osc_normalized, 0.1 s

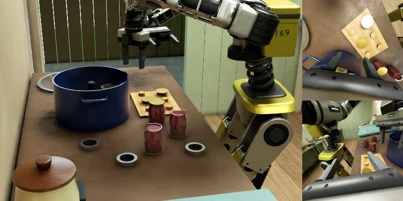R 270 -261 192, -33 93 -17, 94 34 0, 88. L 398 -109 163, 1 0 -100, -74 67 -1, 65. Base. Camera 413 1402 637, -5 -92 -38, -100 5 0

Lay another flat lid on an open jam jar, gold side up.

[-0.001, -0.002, -0.001, 0.000, 0.000, 0.000, -0.61, -0.079, 0.025, -0.124, 0.003, 0.003, 0.000, -0.19, 0.000, 0.000, 0.000]
